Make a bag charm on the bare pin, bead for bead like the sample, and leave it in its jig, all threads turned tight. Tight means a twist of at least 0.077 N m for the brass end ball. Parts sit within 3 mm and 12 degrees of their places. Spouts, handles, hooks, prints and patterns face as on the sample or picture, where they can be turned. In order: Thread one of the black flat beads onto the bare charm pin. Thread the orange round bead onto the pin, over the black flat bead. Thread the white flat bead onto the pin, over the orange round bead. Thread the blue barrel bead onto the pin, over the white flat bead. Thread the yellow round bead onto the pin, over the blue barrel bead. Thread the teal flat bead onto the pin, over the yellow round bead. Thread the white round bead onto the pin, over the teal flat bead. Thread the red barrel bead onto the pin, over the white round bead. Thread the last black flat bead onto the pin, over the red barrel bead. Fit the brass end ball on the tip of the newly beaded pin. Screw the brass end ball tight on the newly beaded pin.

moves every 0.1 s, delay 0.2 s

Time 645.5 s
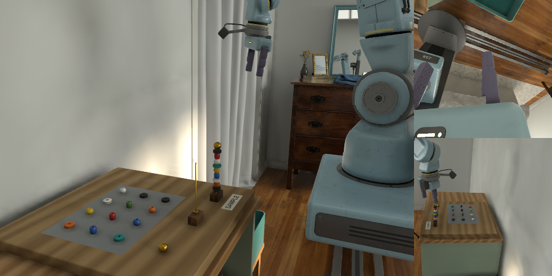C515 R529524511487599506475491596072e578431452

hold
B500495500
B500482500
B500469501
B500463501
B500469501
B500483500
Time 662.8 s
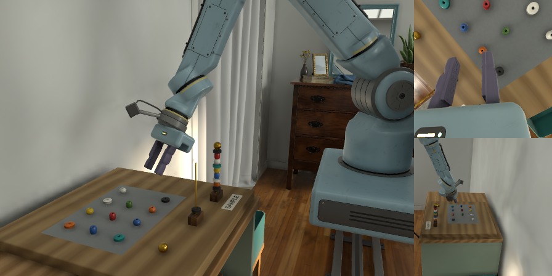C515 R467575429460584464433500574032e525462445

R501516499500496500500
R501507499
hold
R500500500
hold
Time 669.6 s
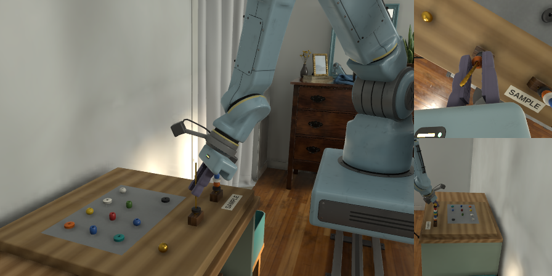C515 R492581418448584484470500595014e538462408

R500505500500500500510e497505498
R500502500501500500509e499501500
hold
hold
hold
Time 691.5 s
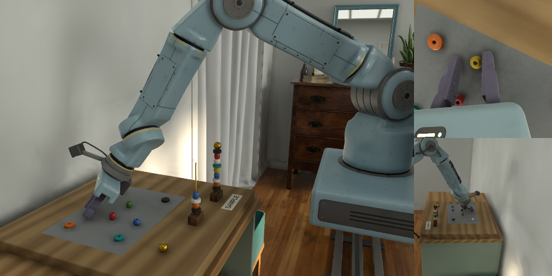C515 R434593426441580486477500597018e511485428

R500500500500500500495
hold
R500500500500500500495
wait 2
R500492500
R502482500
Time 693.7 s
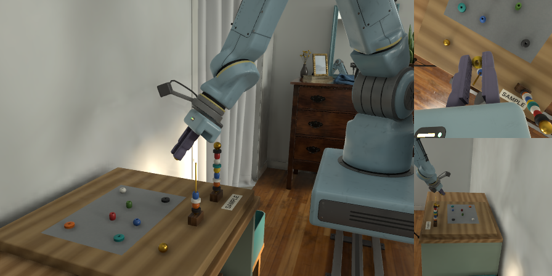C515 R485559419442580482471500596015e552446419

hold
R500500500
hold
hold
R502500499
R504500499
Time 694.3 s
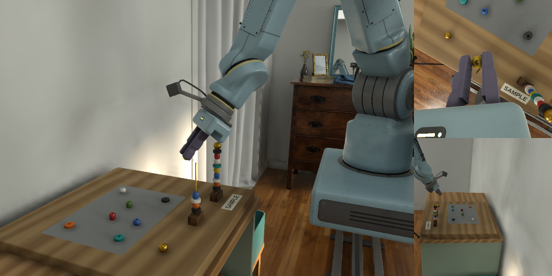C515 R487559418442580483471500596015e553446418

R504500499
R504500499
R504500499
R504500500
R504500500
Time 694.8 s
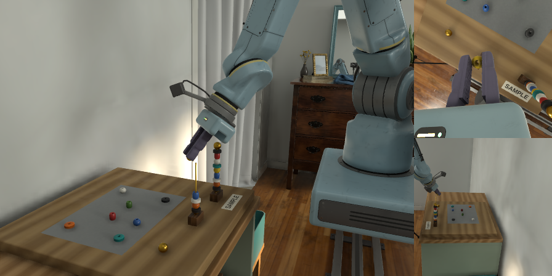C515 R489559418442580482471500596015e555445418

R504500500
R504501499e500499503
R503503499e498500502
R502504500e497502498
R501505500e496503496
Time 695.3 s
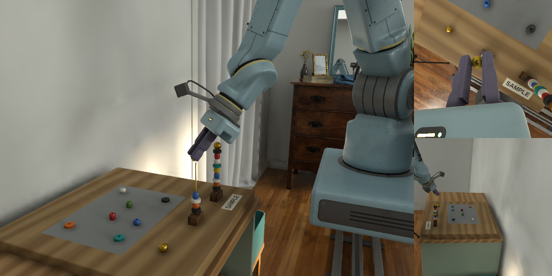C515 R491559418442580483471500596015e555445418

R500506500e496504496
R500505500e496504497
R500503500e498502498
Re499501499
hold
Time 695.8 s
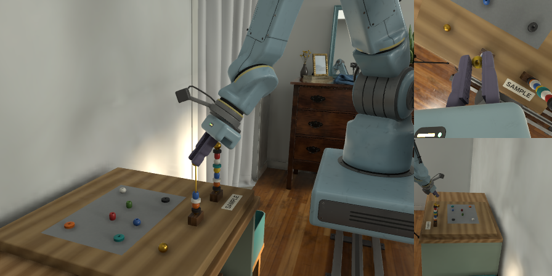C515 R492562418442580483471500596015e553446416

hold
R500508500
R500516500
R500524500
R501526501
R500523500
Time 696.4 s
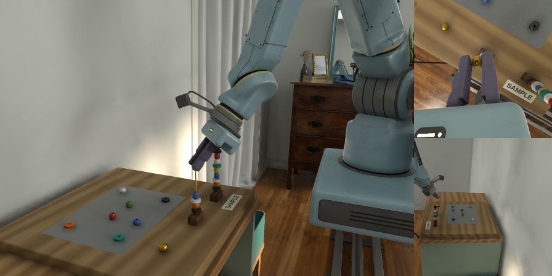C515 R492567418442580483471500596015e548451412

R500517500
R500510500
R500504500500500500510
R500501500500500500508
hold
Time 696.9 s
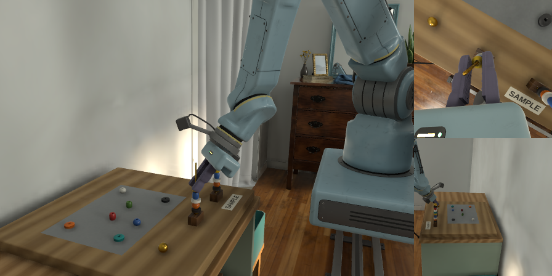C515 R492576418442580482471500596015e542458408

hold
hold
hold
R500494502500500500513
R500486503
R500475503
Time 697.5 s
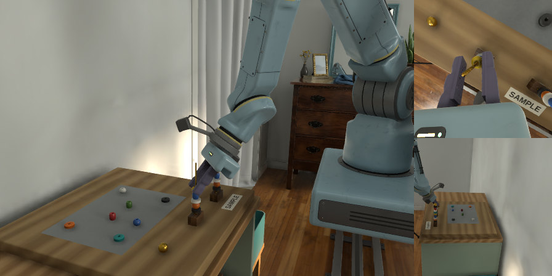C515 R492575418442580482471500596026e542458408

R498468500
R488467495500498499500
R477474490500496499500
R466492486500492500500
R459508482500489500500
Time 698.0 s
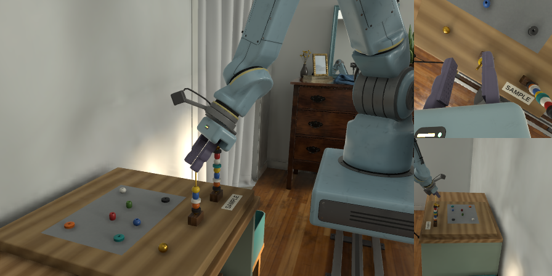C515 R487560416443580481468500595036e552447418

R457519482501487499500
R459523482501485499500
R463528483500484499500
R465532484500485499500
R472534487500487499500
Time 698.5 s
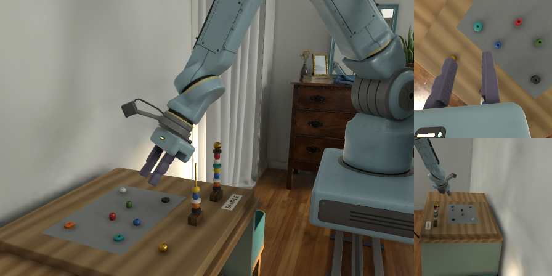C515 R465570407451581469445499584036e533459424

R479533490500489499500
R488526494500493499500
R494518497500496500500
R498509498
hold
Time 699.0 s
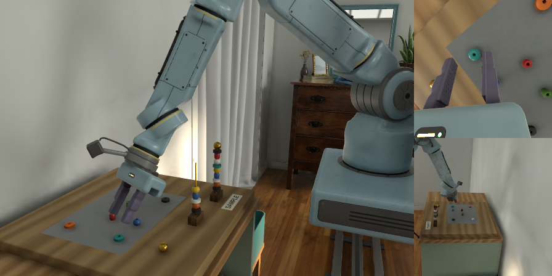C515 R455585402458582462432500574036e519473426

hold
hold
R501506497
R501512494
R501514494
R500512497
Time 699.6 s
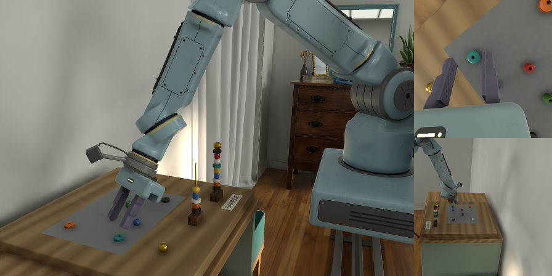C515 R455588401458582461432500573036e518476424

R500510498
R500508499
hold
hold
R500500500
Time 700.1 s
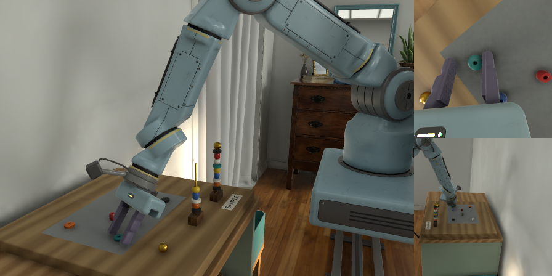C515 R455593399458582461432500573036e516480422

R500500500500500500480
hold
hold
hold
R500500500500500500496
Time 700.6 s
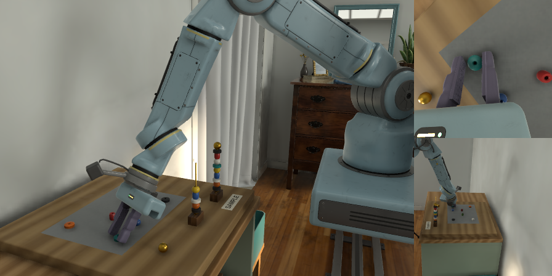C515 R455593400458582461432500573018e516480422

hold
hold
hold
R501490500
R502479501500502500500
R509467505500506500500
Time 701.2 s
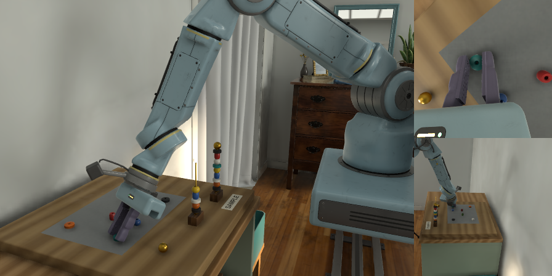C515 R455592399458582461432500573018e517478422

R517461510500510500500
R526457515500513500500
R532460519500515499500
R536465521500516499500
R539468522500516500500
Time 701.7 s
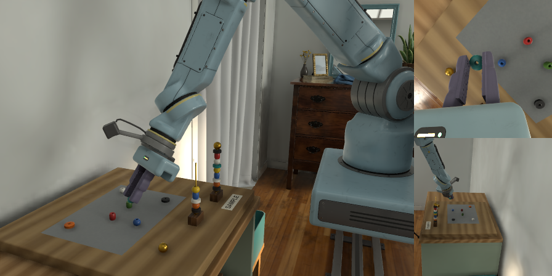C515 R466571406451582470447500585018e532459423

R539475522500515500500
R536483520501512500500
R527491516501508500500
R518497510500504500500
R508501505
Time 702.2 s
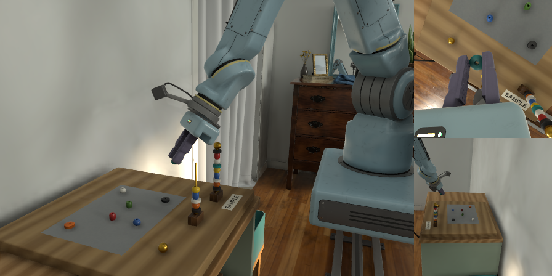C515 R485559417445582482469500595018e552446421

hold
R500500500
hold
hold
R502500500
R504500500
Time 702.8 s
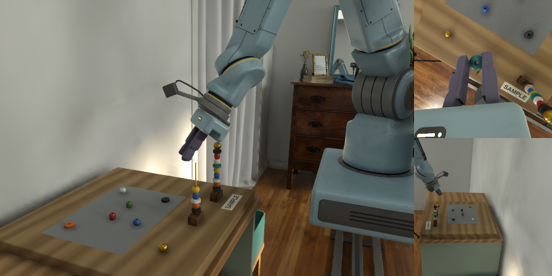C515 R487559418445582482470500595018e553445421

R505500500
R504500500
R504500500
R504500500
R505500499
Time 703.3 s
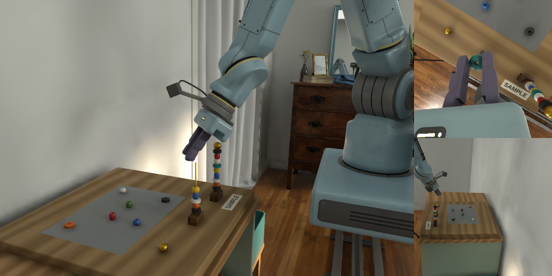C515 R489559418445582482470500595018e554445420

R504501499
R504501500
R503502501
R502504500500501500500
R501505500
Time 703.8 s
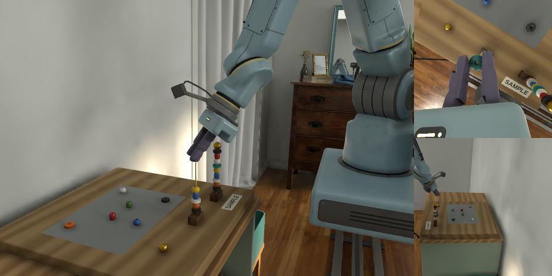C515 R491559418445582482470500595018e555444419

R500506500
R500505500
R500503500
hold
hold
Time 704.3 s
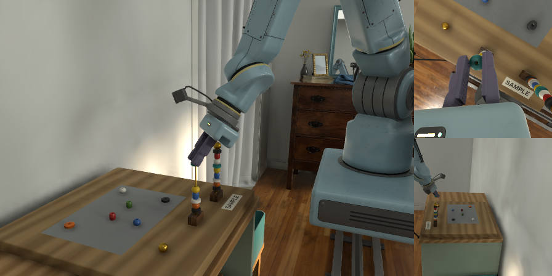C515 R491562418445582483471500596018e553446417

R500506500
R500513500
R500519500
R500520500
R500517500
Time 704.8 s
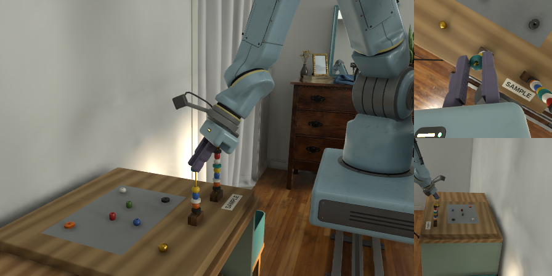C515 R491567418445582483471500596018e549450414

R500513500
R500508500
R500504500500500500510
R500501500500500500509
hold
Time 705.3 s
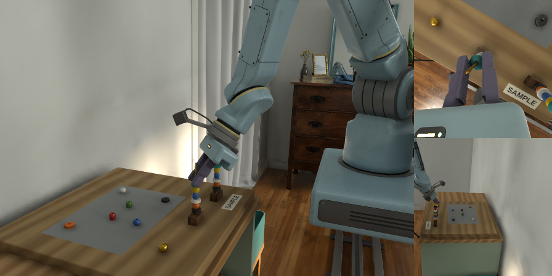C515 R491573418445582483471500596018e544455410

hold
hold
hold
R499493501500500500505
R499484503
R498471504
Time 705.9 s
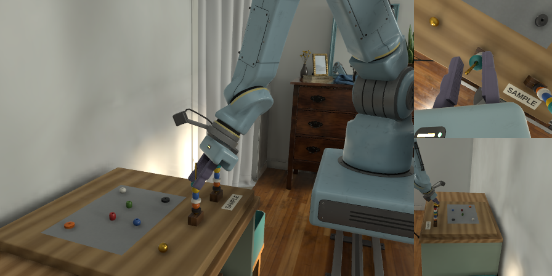C515 R491572418445582483471500596027e545454411

R495465506
R481477517500501500500
R465496529500502500500
R458511534500503500500
R459516534500504500500e463519522
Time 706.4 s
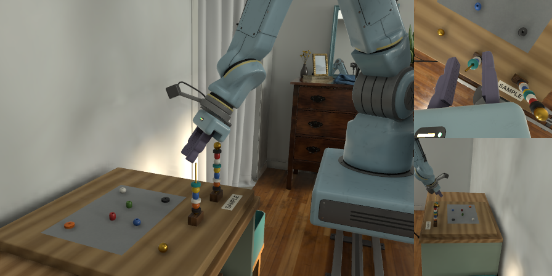C515 R483561426445582484472500596032e548447424

R460520534500505500500e463522522
R461523534500505500500
R462526533500505500500
R463527531500505500500
R466528529500504500500
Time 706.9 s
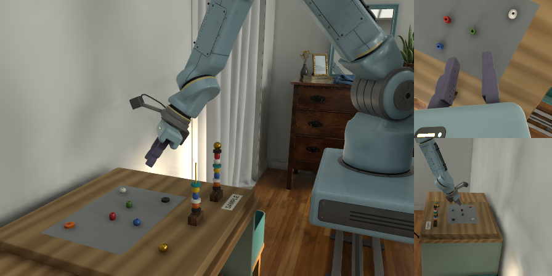C515 R461572444444582489481500598032e528460435

R471528525500503500500
R480523518
R488516511500501501500
R494507504
R498502501
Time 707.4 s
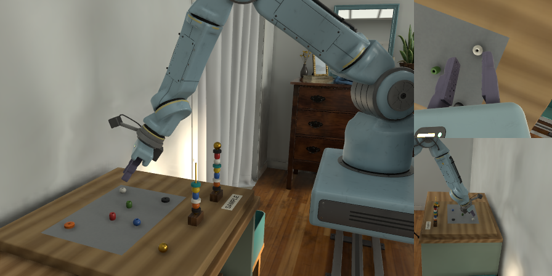C515 R448585456444582492486500599032e516473442

R500500500
hold
R500501499
R498506497
R496512495
R496514495
